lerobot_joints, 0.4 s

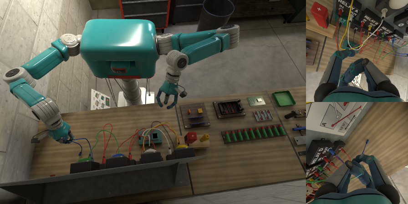R joints 91 52 -60 88 -99 92 51, 576 -205 1114, 38 1 -93, -92 -5 -38, 0, tips 0 22 80, 5 0 121, 0 -8 98, -5 0 122. L joints 125 90 -92 129 -81 67 50, 424 249 1194, 58 -17 -80, 76 -24 60, 0, tips 0 -22 80, 15 0 123, 0 8 97, -15 0 123. Torso joints 441. Base. Camera 712 187 1860, -42 1 -91, 0 100 1
{"right_j1.pos": 90.6, "right_j2.pos": 52.2, "right_j3.pos": -60.4, "right_j4.pos": 87.8, "right_j5.pos": -99.3, "right_j6.pos": 91.6, "right_j7.pos": 51.2, "right_grip.pos": 0, "right_thumb_x.pos": 0.0, "right_thumb_y.pos": 22.0, "right_thumb_z.pos": 79.8, "right_index_x.pos": 5.2, "right_index_y.pos": 0.0, "right_index_z.pos": 121.4, "right_middle_x.pos": 0.0, "right_middle_y.pos": -7.7, "right_middle_z.pos": 97.5, "right_ring_x.pos": -5.3, "right_ring_y.pos": 0.0, "right_ring_z.pos": 121.5, "left_j1.pos": 125.5, "left_j2.pos": 89.9, "left_j3.pos": -91.7, "left_j4.pos": 128.9, "left_j5.pos": -81.4, "left_j6.pos": 66.6, "left_j7.pos": 50.2, "left_grip.pos": 0, "left_thumb_x.pos": 0.0, "left_thumb_y.pos": -22.1, "left_thumb_z.pos": 79.8, "left_index_x.pos": 15.1, "left_index_y.pos": 0.0, "left_index_z.pos": 122.9, "left_middle_x.pos": 0.0, "left_middle_y.pos": 7.7, "left_middle_z.pos": 97.5, "left_ring_x.pos": -15.2, "left_ring_y.pos": 0.0, "left_ring_z.pos": 122.7, "t1.pos": 441.1, "forward.pos": 0.0, "left.pos": 0.0, "turn_left.pos": 0.0}

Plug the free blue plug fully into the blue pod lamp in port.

{"right_j1.pos": 90.1, "right_j2.pos": 49.2, "right_j3.pos": -61.7, "right_j4.pos": 85.1, "right_j5.pos": -101.5, "right_j6.pos": 89.6, "right_j7.pos": 51.2, "right_grip.pos": 0, "right_thumb_x.pos": 0.0, "right_thumb_y.pos": 23.9, "right_thumb_z.pos": 84.5, "right_index_x.pos": 2.5, "right_index_y.pos": 0.0, "right_index_z.pos": 119.8, "right_middle_x.pos": 0.0, "right_middle_y.pos": -16.6, "right_middle_z.pos": 86.8, "right_ring_x.pos": -2.6, "right_ring_y.pos": 0.0, "right_ring_z.pos": 119.9, "left_j1.pos": 125.5, "left_j2.pos": 89.9, "left_j3.pos": -91.7, "left_j4.pos": 128.9, "left_j5.pos": -81.4, "left_j6.pos": 66.6, "left_j7.pos": 50.2, "left_grip.pos": 0, "left_thumb_x.pos": 0.0, "left_thumb_y.pos": -23.4, "left_thumb_z.pos": 85.1, "left_index_x.pos": 15.0, "left_index_y.pos": 0.0, "left_index_z.pos": 123.0, "left_middle_x.pos": 0.0, "left_middle_y.pos": 16.7, "left_middle_z.pos": 86.7, "left_ring_x.pos": -15.0, "left_ring_y.pos": 0.0, "left_ring_z.pos": 122.7, "t1.pos": 441.1, "forward.pos": 0.1, "left.pos": 0.0, "turn_left.pos": 0.0}
